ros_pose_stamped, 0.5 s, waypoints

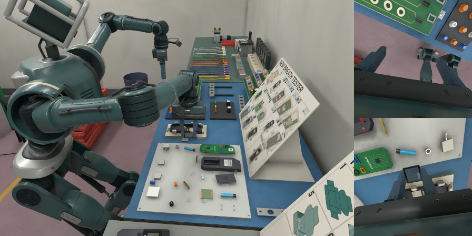R 471 -72 49, -1 0 -100, -98 18 0, 34. L 388 343 146, 0 0 -100, 0 -100 0, 110. Base. Camera 403 -881 567, 3 87 -49, 100 -6 -5
right_pose: {position: {x: 0.4709, y: -0.0722, z: 0.0493}, orientation: {x: 0.640, y: -0.768, z: 0.000, w: 0.004}}
right_gripper: {position: 0.0336}
left_pose: {position: {x: 0.3877, y: 0.3426, z: 0.1461}, orientation: {x: -1.000, y: -0.001, z: 0.000, w: 0.000}}
left_gripper: {position: 0.1100}
base: {forward: 0.0000, left: 0.0000, turn_left: 0.000}

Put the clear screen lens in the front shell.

right_pose: {position: {x: 0.4935, y: 0.0067, z: 0.0392}, orientation: {x: 0.640, y: -0.768, z: 0.000, w: -0.003}}
right_gripper: {position: 0.0323}
left_pose: {position: {x: 0.3876, y: 0.3426, z: 0.1458}, orientation: {x: -1.000, y: -0.001, z: 0.000, w: 0.000}}
base: {forward: -0.0006, left: -0.0002, turn_left: 0.000}
